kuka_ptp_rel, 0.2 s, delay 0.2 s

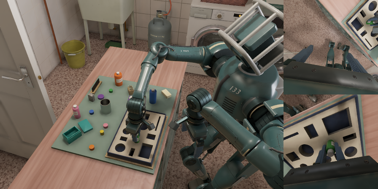R joints 103 9 -115 74 -71 72 -83, 518 -20 69, 0 0 -100, 61 79 0, 25. L joints 126 52 -96 115 -61 101 -116, 363 206 278, 0 0 -100, 0 -100 0, 110. Torso joints 387. Base. Camera 663 706 1024, -17 -71 -68, -97 24 -1

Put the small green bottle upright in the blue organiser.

R: PTP_REL {A1 -0.05, A2 -0.01, A3 0.00, A4 -0.04, A5 -0.02, A6 -0.03, A7 -0.01}
R: GRIP(36.4)
